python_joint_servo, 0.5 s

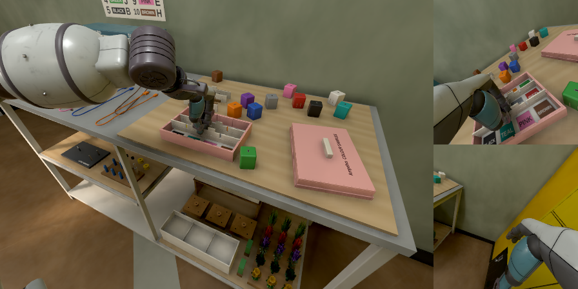R joints 43 98 18 109 93 -76 22, 635 -538 248, 0 0 -100, 100 0 0, 119, tips 21 -14 152, 30 130 154, 6 130 155. L joints 118 89 -74 138 60 -78 65, 586 397 55, 4 2 -100, -97 -24 -4, 0, tips 21 -49 152, 29 -67 154, 6 -67 154. Torso joints 269. Base. Head 40 39. Camera 247 55 378, 59 50 -63, 64 -77 0
right.servo_j([0.757, 1.711, 0.313, 1.895, 1.617, -1.324, 0.376])
right.gripper.move(0.119)
right.move_thumb(0.021, -0.014, 0.152)
right.move_index(0.030, 0.130, 0.154)
right.move_middle(0.006, 0.130, 0.155)
left.servo_j([2.055, 1.560, -1.284, 2.402, 1.046, -1.354, 1.127])
left.gripper.move(0.000)
left.move_thumb(0.021, -0.049, 0.152)
left.move_index(0.029, -0.067, 0.154)
left.move_middle(0.006, -0.067, 0.154)
torso.move(0.269)
base.move(0.000, 0.000, 0.000)
head.move(0.699, 0.681)

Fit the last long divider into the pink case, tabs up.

right.servo_j([0.757, 1.712, 0.313, 1.895, 1.618, -1.323, 0.376])
left.servo_j([2.041, 1.562, -1.291, 2.403, 1.029, -1.340, 1.135])
left.gripper.move(0.002)
left.move_thumb(0.021, -0.046, 0.153)
left.move_index(0.029, -0.069, 0.155)
left.move_middle(0.006, -0.069, 0.154)
head.move(0.696, 0.682)
